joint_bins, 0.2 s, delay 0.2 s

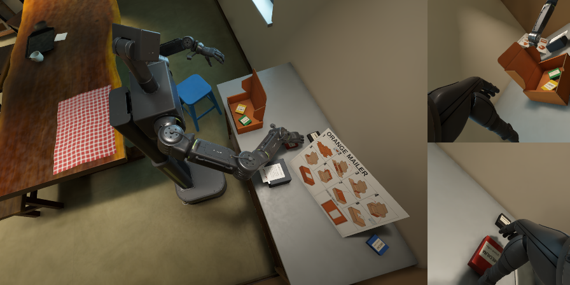R joints 67 35 -98 71 34 -38 70, 646 -204 42, 8 0 -100, 100 -1 8, 81, tips 13 -11 103, 18 89 104, 3 89 105, -11 90 102, -23 87 86. L joints -45 50 42 126 100 -44 -43, 379 350 217, 36 -25 -90, -73 52 -44, 78, tips 13 6 105, 17 -84 106, 3 -85 105, -11 -85 102, -23 -84 88. Torso joints 830. Base. Camera 235 -609 1119, -1 45 -89, 96 -26 -14

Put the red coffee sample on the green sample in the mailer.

129 126 122 125 127 131 133 255 128 128 128 128 128 128 128 128 128 128 128 128 128 128 128 128 128 128 128 128 128 128 250 128 128 128 128 128 128 128 128 128 128 128 128 128 128 128 128 128 128 128
